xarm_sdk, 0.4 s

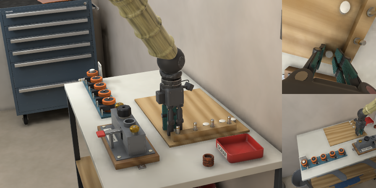R 795 -321 30, -1 0 -100, -4 -100 0, 33. Camera 312 -1546 686, 28 88 -38, 95 -32 -6
arm.set_servo_cartesian([795.1, -321.5, 29.7, -179.8, 0.5, -2.1])
arm.set_gripper_position(248)

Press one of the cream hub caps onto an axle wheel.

arm.set_servo_cartesian([796.2, -321.5, 29.2, -180.0, 0.1, -2.1])
arm.set_gripper_position(0)
